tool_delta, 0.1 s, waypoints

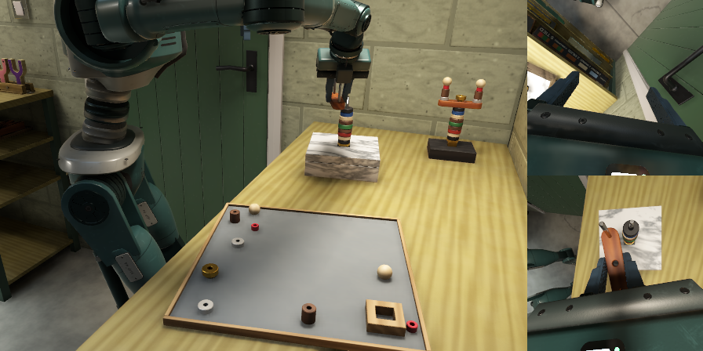R 175 232 1008, 1 87 50, 100 0 -2, 27. L -55 131 1394, 0 100 0, -12 0 99, 110. Base. Camera 436, 0 40 92, 100 -1 0

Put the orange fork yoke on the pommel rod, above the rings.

R534510506495501509473 L500500500 B500500500
